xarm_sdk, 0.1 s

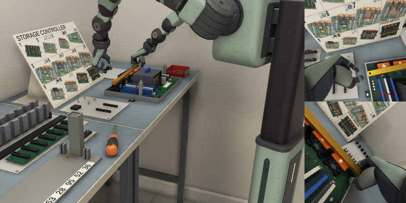R 669 -123 31, 1 1 -100, 92 40 1, 8, tips 10 29 102, 20 51 106, 3 48 105, -8 35 51. L 546 182 117, -13 -62 -77, -55 -60 58, 5, tips 13 -26 103, 13 -52 104, 5 -36 62, -8 -34 55. Base. Camera -434 1052 481, 61 -71 -36, -75 -66 2
right.set_servo_cartesian([669.0, -123.2, 30.7, 179.2, -0.3, 113.4])
right.set_gripper_position(81)
right.move_thumb(9.5, 29.2, 101.8)
right.move_index(19.6, 50.8, 105.6)
right.move_middle(3.1, 48.1, 105.1)
right.move_ring(-8.2, 35.1, 50.8)
left.set_servo_cartesian([546.1, 182.1, 116.5, 143.2, -15.3, -31.4])
left.set_gripper_position(55)
left.move_thumb(12.9, -26.1, 103.1)
left.move_index(13.4, -51.6, 103.9)
left.move_middle(5.2, -36.3, 61.6)
left.move_ring(-8.1, -33.8, 54.9)
base.move(0.0, 0.0, 0.0)

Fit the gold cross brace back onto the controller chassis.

right.set_servo_cartesian([668.8, -123.2, 30.9, 179.2, -0.3, 113.4])
right.set_gripper_position(125)
right.move_thumb(10.2, 26.5, 103.2)
right.move_index(19.9, 51.6, 105.3)
right.move_middle(4.1, 51.2, 106.1)
right.move_ring(-8.2, 34.0, 54.8)
left.set_servo_cartesian([546.0, 182.1, 114.8, 135.8, -15.7, -23.9])
left.set_gripper_position(0)
left.move_thumb(14.9, -42.1, 98.1)
left.move_index(16.4, -36.6, 98.9)
left.move_middle(5.2, -36.3, 59.6)
left.move_ring(-8.2, -33.8, 52.9)
base.move(-0.1, -0.1, 0.0)
